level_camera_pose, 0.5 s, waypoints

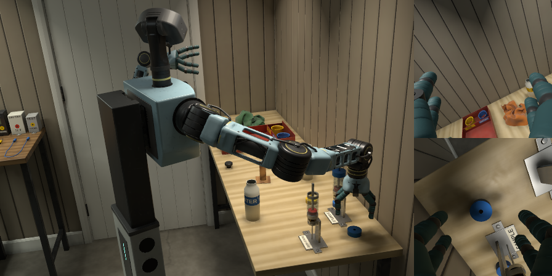R 436 807 1241, 0 100 -1, -95 0 32, 88, tips 18 -52 131, 19 52 131, -19 52 131, -19 -52 131. L -77 387 1862, 100 7 -1, -4 43 -90, 112, tips 19 66 131, 19 -66 131, -19 -66 131, -19 66 131. Base. Camera 902, -3 38 93, 100 8 0
R609702560500600499405500532088t500500500i500500500m500500500r500500500 L481597716600507499496543410112t500500500i500500500m500500500r500500500 B500500500

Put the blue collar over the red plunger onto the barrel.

R611711561499600500400499492088t500499500m500501500
